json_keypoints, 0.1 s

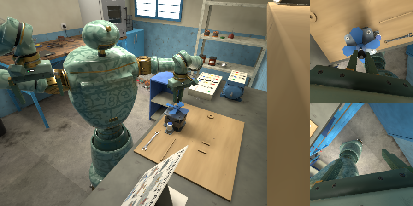R 318 -278 316, 0 0 -100, 0 -100 0, 110. L 402 281 182, 0 1 -100, -1 -100 -1, 21. Base. Camera 946 -193 633, -71 44 -56, 51 86 3
{"right": {"points": [318.6, -277.8, 435.5, 318.3, -212.7, 315.5, 318.3, -342.7, 315.5]}, "left": {"points": [401.9, 280.2, 301.7, 401.8, 261.0, 181.5, 402.3, 301.6, 181.8]}, "base": [0.0, 0.0, 0.000]}

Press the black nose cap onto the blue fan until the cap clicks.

{"right": {"points": [318.1, -277.6, 435.7, 318.0, -212.5, 315.7, 318.0, -342.5, 315.7]}, "left": {"points": [403.4, 283.0, 293.2, 403.6, 273.5, 173.2, 403.9, 293.5, 173.3]}}
